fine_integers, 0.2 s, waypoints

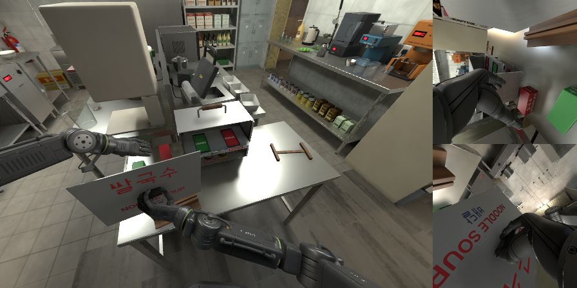R 375 212 205, 87 50 2, -50 87 0, 34, tips 12 20 104, 18 50 103, 1 82 106, -11 58 102, -23 60 92. L 530 340 217, 56 19 -81, -14 98 13, 78, tips 12 6 105, 18 -85 106, 3 -84 106, -11 -84 102, -24 -84 88. Base. Camera 135 7 671, 72 4 -70, 5 -100 0
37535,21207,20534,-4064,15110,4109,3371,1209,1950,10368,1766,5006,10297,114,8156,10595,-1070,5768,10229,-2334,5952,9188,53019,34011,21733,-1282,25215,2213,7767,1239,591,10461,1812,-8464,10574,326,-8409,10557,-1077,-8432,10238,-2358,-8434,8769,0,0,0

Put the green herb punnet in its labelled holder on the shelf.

38651,15616,22665,-4042,15081,4123,1863,1509,5350,8868,1699,4944,10289,484,4448,9594,-1073,5761,10232,-2333,6010,9182,55048,35479,15728,-2107,24198,3830,7799,1247,626,10472,1803,-8457,10580,332,-8473,10550,-1072,-8506,10232,-2358,-8519,8724,-3,-3,0
